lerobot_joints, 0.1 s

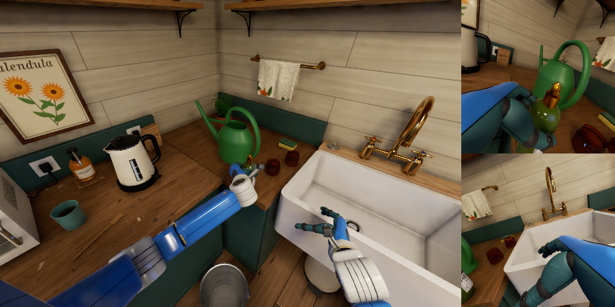R joints -13 17 -10 134 -10 -57 96, 512 -216 969, 69 49 -53, 58 -82 0, 96, tips 15 -12 123, 21 106 124, 4 106 125. L joints 40 11 -41 80 -22 -64 136, 731 -7 966, 71 -49 -50, -57 -82 0, 56, tips 15 -8 125, 21 -78 126, 4 -80 125. Torso joints 666. Base. Head 6 36. Camera 140 8 1473, 81 8 -58, 10 -99 0
{"right_j1.pos": -12.9, "right_j2.pos": 17.3, "right_j3.pos": -10.2, "right_j4.pos": 133.9, "right_j5.pos": -9.9, "right_j6.pos": -57.3, "right_j7.pos": 95.5, "right_grip.pos": 100, "right_thumb_x.pos": 15.0, "right_thumb_y.pos": -12.0, "right_thumb_z.pos": 123.1, "right_index_x.pos": 21.2, "right_index_y.pos": 105.6, "right_index_z.pos": 124.2, "right_middle_x.pos": 4.1, "right_middle_y.pos": 106.3, "right_middle_z.pos": 125.3, "left_j1.pos": 40.4, "left_j2.pos": 11.5, "left_j3.pos": -41.4, "left_j4.pos": 79.8, "left_j5.pos": -21.6, "left_j6.pos": -64.4, "left_j7.pos": 135.6, "left_grip.pos": 58, "left_thumb_x.pos": 15.1, "left_thumb_y.pos": -8.1, "left_thumb_z.pos": 124.6, "left_index_x.pos": 21.2, "left_index_y.pos": -77.6, "left_index_z.pos": 125.7, "left_middle_x.pos": 4.2, "left_middle_y.pos": -79.7, "left_middle_z.pos": 125.3, "t1.pos": 666.3, "forward.pos": 0.0, "left.pos": 0.0, "turn_left.pos": 0.0, "pan.pos": 5.8, "tilt.pos": 35.5}

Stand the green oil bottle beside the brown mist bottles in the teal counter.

{"right_j1.pos": -12.9, "right_j2.pos": 17.3, "right_j3.pos": -10.2, "right_j4.pos": 133.9, "right_j5.pos": -9.9, "right_j6.pos": -57.3, "right_j7.pos": 95.5, "right_grip.pos": 100, "right_thumb_x.pos": 15.0, "right_thumb_y.pos": -12.0, "right_thumb_z.pos": 123.1, "right_index_x.pos": 21.2, "right_index_y.pos": 105.6, "right_index_z.pos": 124.3, "right_middle_x.pos": 4.0, "right_middle_y.pos": 106.3, "right_middle_z.pos": 125.3, "left_j1.pos": 40.4, "left_j2.pos": 11.5, "left_j3.pos": -41.5, "left_j4.pos": 79.9, "left_j5.pos": -21.7, "left_j6.pos": -64.5, "left_j7.pos": 135.6, "left_grip.pos": 39, "left_thumb_x.pos": 18.1, "left_thumb_y.pos": -48.1, "left_thumb_z.pos": 115.6, "left_index_x.pos": 20.2, "left_index_y.pos": -51.6, "left_index_z.pos": 118.7, "left_middle_x.pos": 4.3, "left_middle_y.pos": -66.7, "left_middle_z.pos": 122.3, "t1.pos": 666.3, "forward.pos": 0.0, "left.pos": 0.2, "turn_left.pos": 0.0, "pan.pos": 5.8, "tilt.pos": 35.6}
